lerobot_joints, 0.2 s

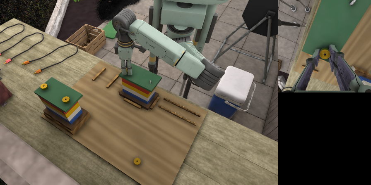R joints -26 106 55 123 56 108 156, 468 -208 176, 0 0 -100, 100 10 0, 25. Torso joints 616. Base. Camera 1076 -22 824, -59 -13 -80, -21 98 0
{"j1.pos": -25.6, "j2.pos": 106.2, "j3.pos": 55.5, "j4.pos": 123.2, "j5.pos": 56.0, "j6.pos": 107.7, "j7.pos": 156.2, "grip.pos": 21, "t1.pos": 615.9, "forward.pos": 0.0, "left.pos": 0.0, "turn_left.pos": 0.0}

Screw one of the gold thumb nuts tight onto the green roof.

{"j1.pos": -24.2, "j2.pos": 104.2, "j3.pos": 54.5, "j4.pos": 123.1, "j5.pos": 57.0, "j6.pos": 109.9, "j7.pos": 167.0, "grip.pos": 0, "t1.pos": 615.7, "forward.pos": 0.0, "left.pos": -0.1, "turn_left.pos": 0.0}
